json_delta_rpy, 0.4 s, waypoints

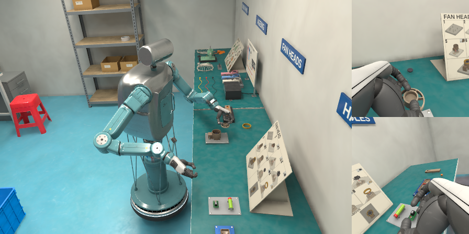R 459 -463 148, 78 38 -50, 44 -90 0, 17, tips 17 24 106, 17 69 107, 7 44 74. L 515 54 109, 20 -62 -75, -95 -30 -1, 14, tips 18 -27 107, 17 -66 108, 6 -45 63. Base. Camera 737 -1438 1045, -31 81 -50, 95 31 -7

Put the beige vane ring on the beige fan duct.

{"right": {"position": {"x": -0.3, "y": 0.3, "z": 0.1}, "rotation": {"roll": 0.0, "pitch": 0.0, "yaw": -0.1}, "thumb": {"thumb_x": -0.1, "thumb_y": 0.0, "thumb_z": 0.0}, "index": {"index_x": 0.0, "index_y": 0.1, "index_z": 0.1}, "middle": {"middle_x": 0.0, "middle_y": 0.0, "middle_z": 0.1}}, "left": {"position": {"x": -41.5, "y": 26.5, "z": -24.4}, "rotation": {"roll": -0.1, "pitch": 0.2, "yaw": -3.2}, "grip": 0.00, "thumb": {"thumb_x": -0.1, "thumb_y": -7.4, "thumb_z": -3.4}, "index": {"index_x": 1.2, "index_y": 8.6, "index_z": -3.6}, "middle": {"middle_x": 0.0, "middle_y": 1.0, "middle_z": 0.8}}, "base": {"forward": 0.1, "left": 0.0, "turn_left": 0.0}}
